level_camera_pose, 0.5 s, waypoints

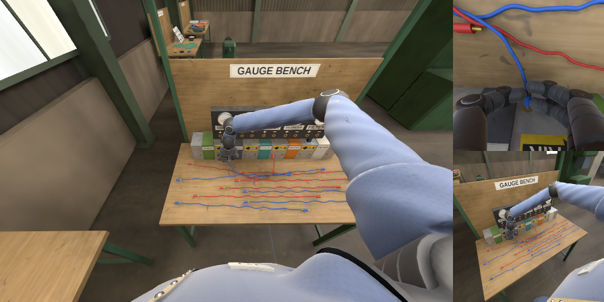R 7 835 692, -1 96 28, -100 -1 -1, 2, tips 0 -15 160, 15 5 160, -15 13 159. Base. Camera 883, 0 74 68, 100 0 0
R502709423499596528400499499002t500500500i500500500m500500500 B500500500

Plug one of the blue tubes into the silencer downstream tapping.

R501708425499596528400499499000t500523483i500483489m500484491
